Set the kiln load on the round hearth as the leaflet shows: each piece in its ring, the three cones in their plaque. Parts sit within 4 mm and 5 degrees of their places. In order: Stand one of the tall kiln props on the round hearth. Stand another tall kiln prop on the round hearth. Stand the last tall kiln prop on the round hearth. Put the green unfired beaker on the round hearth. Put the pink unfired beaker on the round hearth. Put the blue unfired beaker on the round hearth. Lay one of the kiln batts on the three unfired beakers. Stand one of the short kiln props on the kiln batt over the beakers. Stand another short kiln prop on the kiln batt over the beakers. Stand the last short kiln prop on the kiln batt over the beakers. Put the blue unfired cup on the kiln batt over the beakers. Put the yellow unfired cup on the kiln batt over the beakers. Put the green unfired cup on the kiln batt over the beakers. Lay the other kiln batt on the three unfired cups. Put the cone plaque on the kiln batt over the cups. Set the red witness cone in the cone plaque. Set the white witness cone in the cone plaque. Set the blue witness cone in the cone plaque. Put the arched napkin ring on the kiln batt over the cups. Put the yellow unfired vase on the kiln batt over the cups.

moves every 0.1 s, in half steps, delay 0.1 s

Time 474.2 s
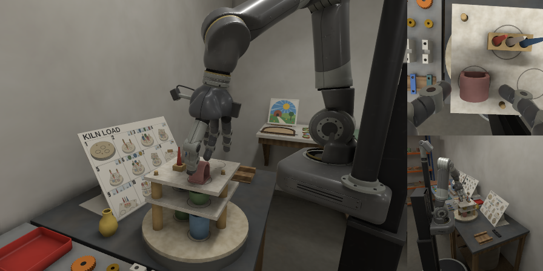C514 R501546378484598508538499592070t500453676i530614666m500545678r470615665e588439423

R443436511497506495500i500505496
R420462519496508493500i500505496r500503498
R412486519496508493500i500503497r500501499
R406504517498510493500i500504496
R393522520498510493500e378554534
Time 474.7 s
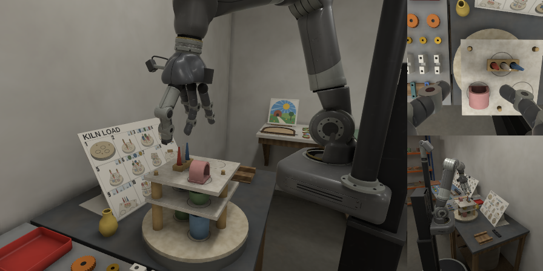C514 R485531381488599506543500590071t500452676i530622659m500546678r470625657e573443431

R386540522495510495500r500503497e381564525
R390554523495510495500e392568513
R399566519497508497500
R406578517497508497500
R417590516497508497500
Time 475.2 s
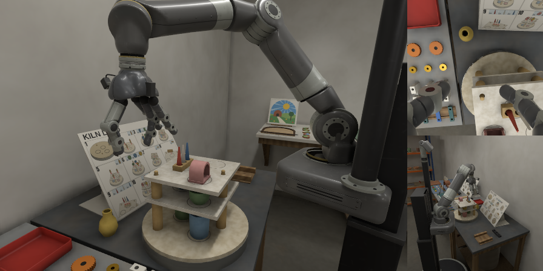C514 R456542386496600503551499586071t500452676i530625657m500546678r470622659e542461436

R427600515496506499500
R443604511496506501500e443570505
R460600508496504501500e452564509
R473592507498504499500
R484576504
